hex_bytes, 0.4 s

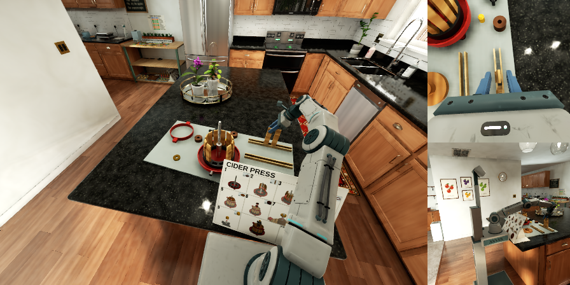R 345 570 706, -49 86 17, 32 0 95, 34. Base. Head 11 44. Camera 714, 0 69 72, 100 0 0

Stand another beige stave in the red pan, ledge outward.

7E57FC825800800800B17800800800800800
